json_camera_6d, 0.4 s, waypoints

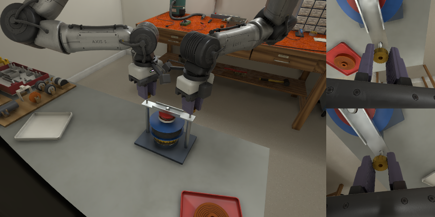R -53 -53 626, -2 80 61, -71 41 -57, 23. L 85 -6 570, -2 79 61, 78 -37 50, 23. Base. Camera 531, 2 -79 -61
{"right": {"position": [-0.053, -0.053, 0.626], "rotation": [0.703, 0.444, -0.556, -0.711, 0.412, -0.570], "gripper": 0.023}, "left": {"position": [0.085, -0.006, 0.570], "rotation": [-0.621, -0.490, 0.612, 0.783, -0.367, 0.502], "gripper": 0.023}, "base": [0.000, 0.000, 0.000]}

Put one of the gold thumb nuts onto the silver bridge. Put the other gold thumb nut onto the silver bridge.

{"right": {"position": [-0.055, -0.047, 0.630], "rotation": [0.702, 0.444, -0.557, -0.712, 0.412, -0.569], "gripper": 0.000}, "left": {"position": [0.084, -0.001, 0.575], "rotation": [-0.621, -0.490, 0.612, 0.784, -0.367, 0.501], "gripper": 0.000}, "base": [0.000, 0.000, 0.000]}
